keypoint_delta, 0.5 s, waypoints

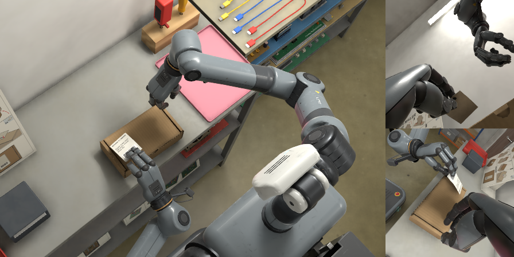R 83 1399 683, 19 97 15, -76 24 -60, 14, tips 17 32 124, 25 62 125, 6 62 124, -13 40 67. L -9 1431 520, -63 25 74, 15 97 -19, 0, tips 17 -41 123, 24 -54 124, 6 -51 125, -13 -42 56. Camera 1544, 10 92 39, 99 -11 0

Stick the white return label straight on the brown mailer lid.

R500500500503499503497501497t500500500i500500500m500500500r500500500 L559498561506513497504513499t502485494i499507497m500508495r500500501
